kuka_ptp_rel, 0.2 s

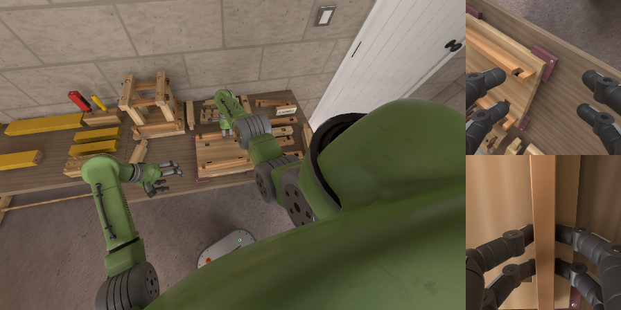R joints 12 32 39 4 26 -89 35, 619 -308 61, 1 0 -100, 94 -35 1, 9, tips 19 -11 146, 18 14 145, -18 14 145, -18 -12 144. L joints -5 -33 83 57 76 -127 -31, 442 39 199, 0 -50 -87, -1 87 -50, 69, tips 18 43 146, 18 -42 146, -18 -42 146, -18 43 146. Torso joints 800. Base. Head -31 59. Camera 90 -35 831, 44 -26 -86, -51 -86 0

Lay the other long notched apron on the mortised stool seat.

R: GRIP(0.0)
R: SET_thumb({thumb_x 0.1, thumb_y -27.1, thumb_z 15.3})
R: SET_index({index_x 0.0, index_y 34.7, index_z 21.4})
R: SET_middle({middle_x 0.0, middle_y 33.0, middle_z 20.7})
R: SET_ring({ring_x 0.0, ring_y -30.8, ring_z 19.8})
L: GRIP(69.8)
